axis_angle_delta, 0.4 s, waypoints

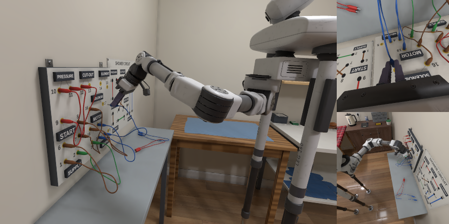R 847 -16 1077, 58 -6 -81, 12 99 1, 11. Base. Camera 615 773 1247, 0 -97 -24, -100 -1 6

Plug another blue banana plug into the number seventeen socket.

position: 0.8 -0.1 0.2; rotation: 0.17 -0.31 -0.93 0.2; gripper: 0.0
base: 0.0 0.0 0.0
